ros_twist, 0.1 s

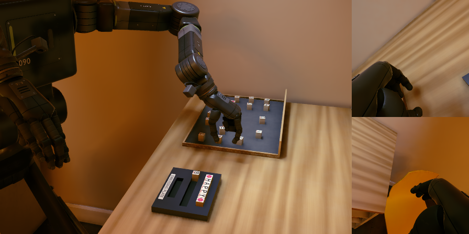R 413 -250 245, 0 0 -100, 100 0 0, 96, tips 15 -12 123, 21 106 124, 4 106 125, -13 107 122, -28 104 102. L 510 284 77, 1 1 -100, -93 -36 -1, 21, tips 15 -22 124, 15 -73 125, 6 -43 74, -10 -40 66, -22 -40 59. Base. Camera 1027 -663 619, -54 74 -41, 81 59 0

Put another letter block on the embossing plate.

right_twist: {linear: {x: 0.000, y: 0.000, z: 0.000}, angular: {x: 0.00, y: 0.00, z: 0.00}}
right_gripper: {position: 0.096}
right_thumb: {thumb_x: 0.000, thumb_y: 0.000, thumb_z: 0.000}
right_index: {index_x: 0.000, index_y: 0.000, index_z: 0.000}
right_middle: {middle_x: 0.000, middle_y: 0.000, middle_z: 0.000}
right_ring: {ring_x: 0.000, ring_y: 0.000, ring_z: 0.000}
right_little: {little_x: 0.000, little_y: 0.000, little_z: 0.000}
left_twist: {linear: {x: 0.013, y: 0.223, z: -0.001}, angular: {x: -0.03, y: 0.04, z: -0.02}}
left_gripper: {position: 0.021}
left_thumb: {thumb_x: 0.000, thumb_y: 0.000, thumb_z: 0.000}
left_index: {index_x: 0.000, index_y: 0.000, index_z: 0.000}
left_middle: {middle_x: 0.000, middle_y: 0.000, middle_z: 0.000}
left_ring: {ring_x: 0.000, ring_y: 0.000, ring_z: 0.000}
left_little: {little_x: 0.009, little_y: 0.010, little_z: 0.006}
cmd_vel: {linear: {x: 0.000, y: 0.000}, angular: {z: 0.00}}
